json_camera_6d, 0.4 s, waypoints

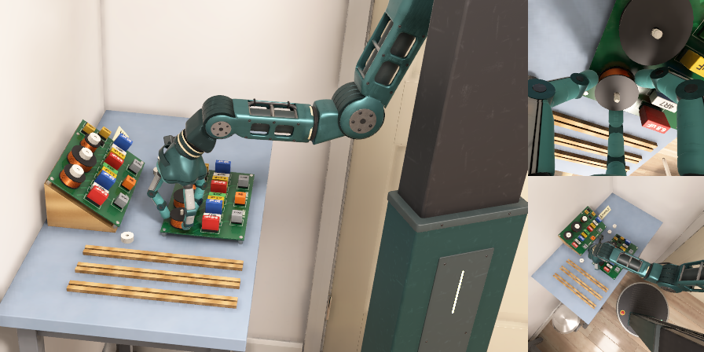R -168 78 1608, -7 85 52, 99 13 -9, 47, tips 0 -31 153, 28 16 152, -27 16 152. Base. Camera 949, 7 -85 -52
{"arm": {"position": [-0.168, 0.078, 1.608], "rotation": [0.141, -0.505, 0.851, 0.988, 0.131, -0.086], "gripper": 0.047, "thumb": [0.000, -0.031, 0.153], "index": [0.028, 0.016, 0.152], "middle": [-0.027, 0.016, 0.152]}, "base": [0.000, 0.000, 0.000]}

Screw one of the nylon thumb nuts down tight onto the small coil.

{"arm": {"position": [-0.168, 0.078, 1.608], "rotation": [0.141, -0.505, 0.851, 0.988, 0.130, -0.087], "gripper": 0.053, "thumb": [0.000, -0.035, 0.153], "index": [0.030, 0.018, 0.152], "middle": [-0.030, 0.017, 0.152]}, "base": [0.000, 0.000, 0.000]}
